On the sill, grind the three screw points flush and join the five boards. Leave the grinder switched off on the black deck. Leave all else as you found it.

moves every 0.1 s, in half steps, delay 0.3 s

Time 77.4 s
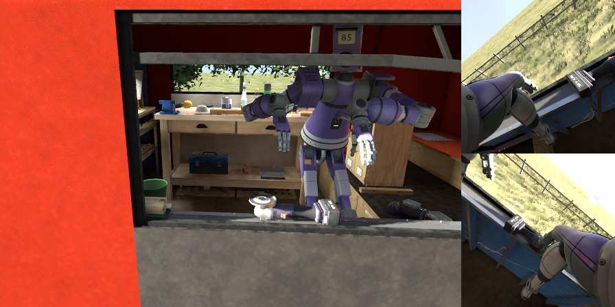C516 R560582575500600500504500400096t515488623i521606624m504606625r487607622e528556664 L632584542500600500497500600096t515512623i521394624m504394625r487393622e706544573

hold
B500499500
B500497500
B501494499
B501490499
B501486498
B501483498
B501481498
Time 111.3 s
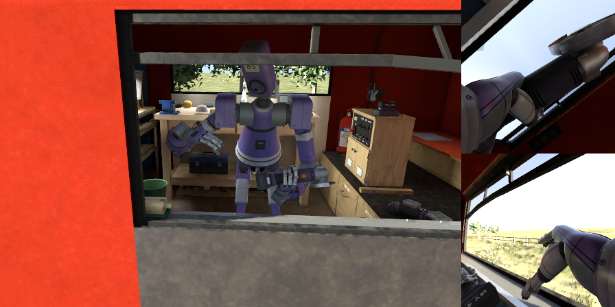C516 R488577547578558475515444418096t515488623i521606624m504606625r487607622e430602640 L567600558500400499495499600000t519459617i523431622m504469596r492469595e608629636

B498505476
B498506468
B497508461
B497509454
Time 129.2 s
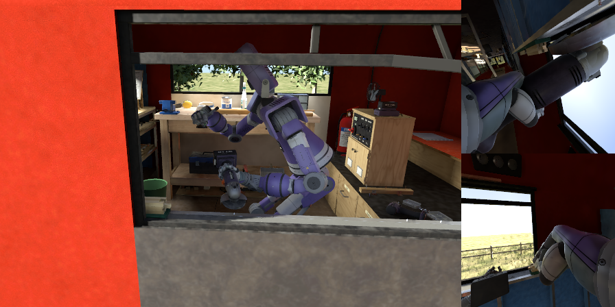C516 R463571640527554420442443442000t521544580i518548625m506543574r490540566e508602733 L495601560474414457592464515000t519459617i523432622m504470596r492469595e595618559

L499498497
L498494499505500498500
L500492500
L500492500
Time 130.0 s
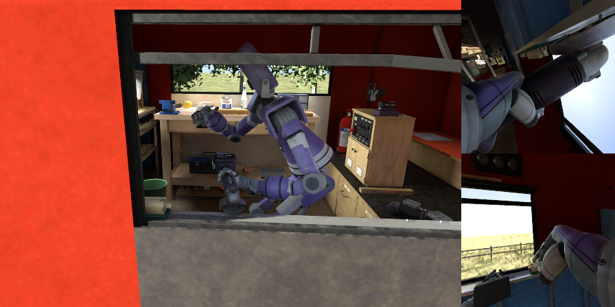C516 R463571640527554420442443442000t521544580i518548625m506543574r490540566e508602733 L494605559473414456592464515000t519459617i523432622m504470596r492469595e594618559

L498494499
R500498500
L500492500
L499494502
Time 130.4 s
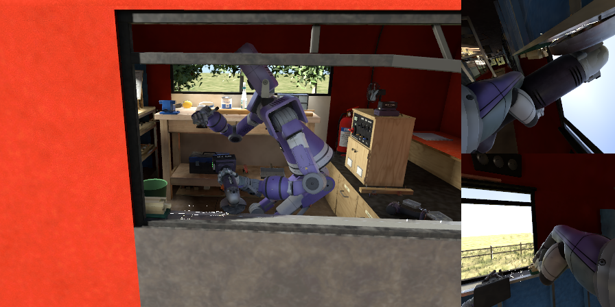C516 R463571640527554420442443442000t521544580i518548625m506543574r490540566e508602733 L494606559473414456592463515000t519459617i523432622m504470596r492469595e594618559

hold
L498494499
L498494499
hold
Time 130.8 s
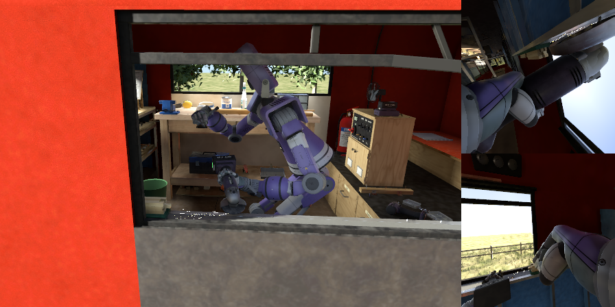C516 R463570640527554420442443442000t521544580i518548625m506543574r490540566e508602733 L494607560473414457592463516000t518459617i523432622m504470596r492469595e594619559

L499492502
hold
hold
L498492499
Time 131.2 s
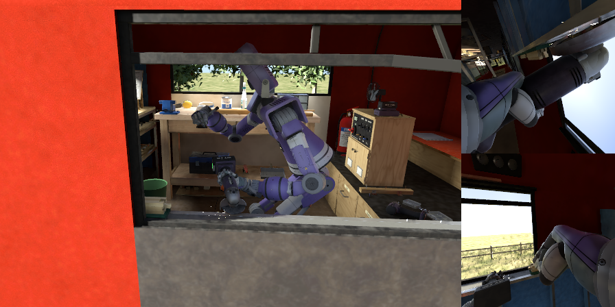C516 R463570640527554420442443442000t521544580i518548625m506543574r490540566e508602733 L494607560473414457592463516000t518459617i523432622m504470596r492469595e594619559

hold
hold
L500492500
hold
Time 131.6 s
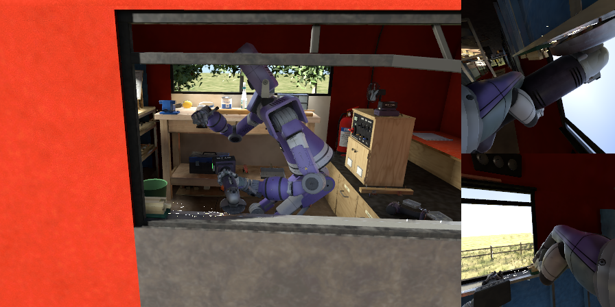C516 R463570640527554420442443442000t521544580i518548625m506543574r490540566e508602733 L494607560473414457592463516000t518459617i523432622m504470596r492469595e594619560

hold
hold
hold
L498492499
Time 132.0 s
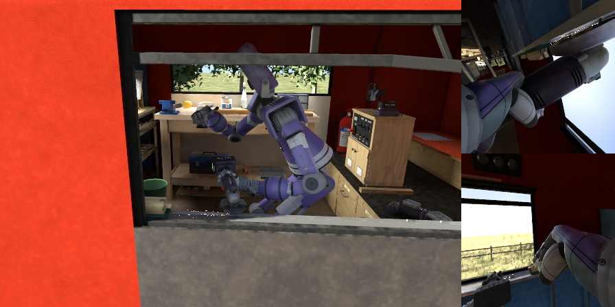C516 R463570640527554420442443442000t521544580i518548625m506543574r490540566e508602733 L494607560473414457592463516000t518459617i523432622m504470596r492469595e594619560

hold
hold
L500492500
hold
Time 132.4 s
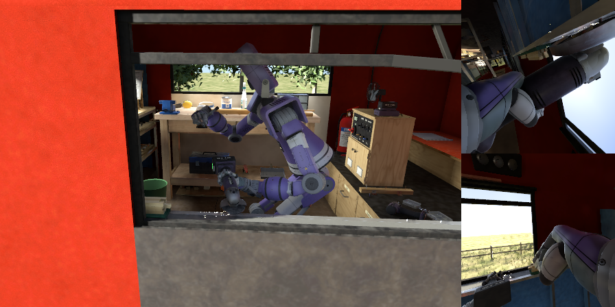C516 R463570640527554420442443442000t521544580i518548625m506543574r490540566e508602733 L494607560473414457592463516000t518459617i523432622m504470596r492469595e594619560

hold
hold
hold
hold
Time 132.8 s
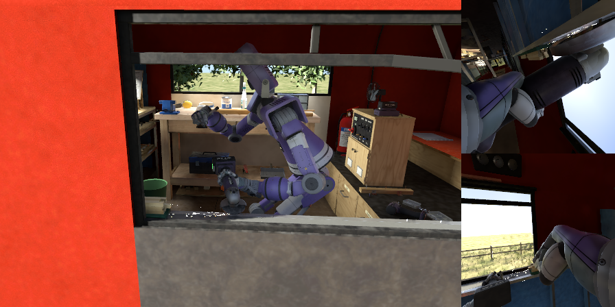C516 R463570640527554420442443442000t521544580i518548625m506543574r490540566e508602733 L494608560473414458592463516000t518459617i523432622m504470596r492469595e594619560

hold
hold
hold
hold
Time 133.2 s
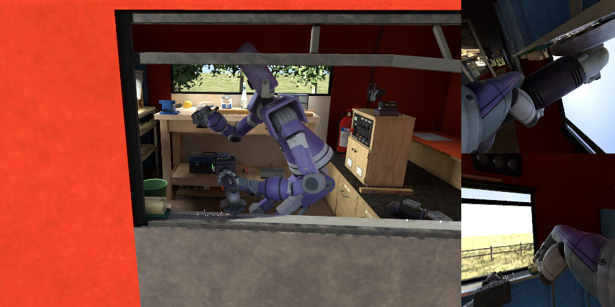C516 R463570640527554420442443442000t521544580i518548625m506543574r490540566e508602733 L494608560473414458592463516000t518459617i523432622m504470596r492469595e594619560

hold
hold
hold
hold
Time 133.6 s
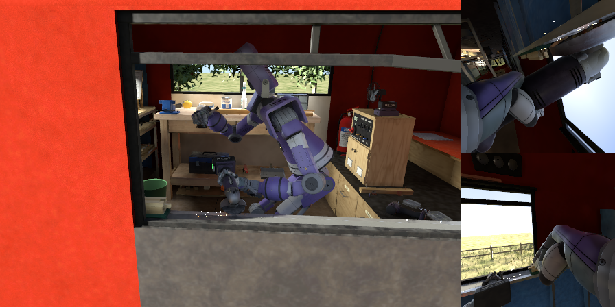C516 R463570640527554420442443442000t521544580i518548625m506543574r490540566e508602733 L494608560473414457592463516000t518459617i523432622m504470596r492469595e594619560

hold
hold
hold
L499492502
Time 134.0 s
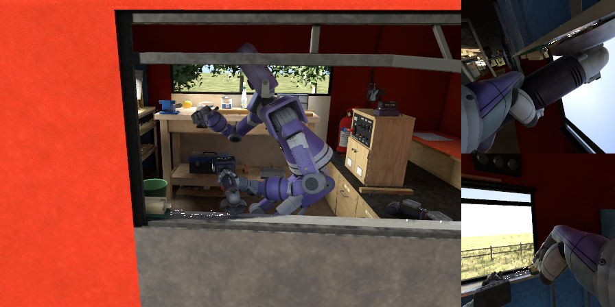C516 R463570640527554420442443442000t521544580i518548625m506543574r490540566e508602733 L494608560473414457592463516000t518459617i523432622m504470596r492469595e594619560

hold
hold
hold
hold
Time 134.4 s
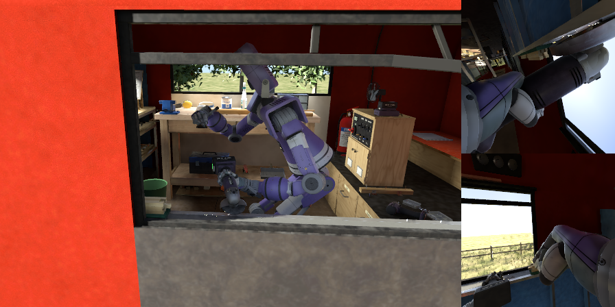C516 R463570640527554420442443442000t521544580i518548625m506543574r490540566e508602733 L494608561473414457592463516000t518459617i523432622m504470596r492469595e593619560

hold
hold
hold
hold
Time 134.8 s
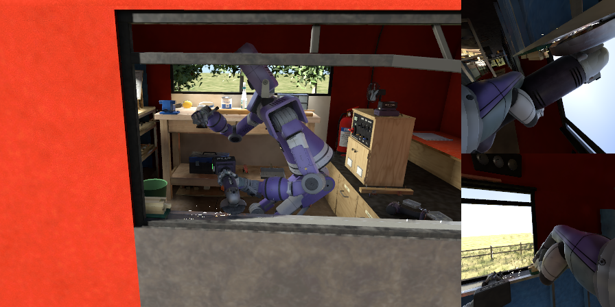C516 R463570640527554420442443442000t521544580i518548625m506543574r490540566e508602733 L494608561473414457592463516000t518459617i523432622m504470596r492469595e593619560

hold
L498492499
hold
hold
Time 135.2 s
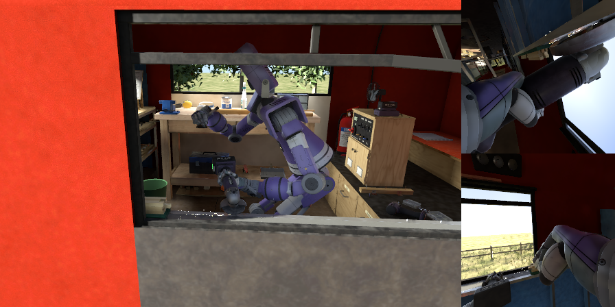C516 R463570640527554420442443442000t521544580i518548625m506543574r490540566e508602733 L494608561473414457592463516000t518459617i523432622m504470596r492469595e593619560

hold
hold
L500492500
hold
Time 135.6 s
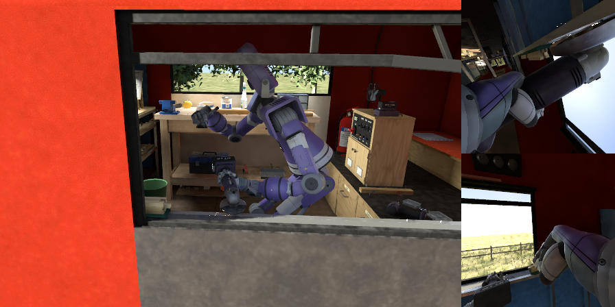C516 R463570640527554420442443442000t521544580i518548625m506543574r490540566e508602733 L494608561473414457592463516000t518459617i523432622m504470596r492469595e593619560

hold
hold
hold
L497490501
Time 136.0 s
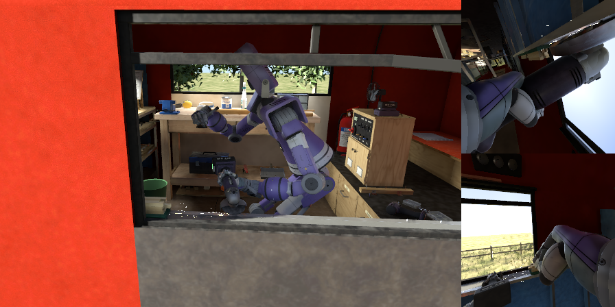C516 R463570640527554420442443442000t521544580i518548625m506543574r490540566e508602733 L494608561473414457592463516000t518459617i523432622m504470596r492469595e593619560

hold
hold
hold
L500492500
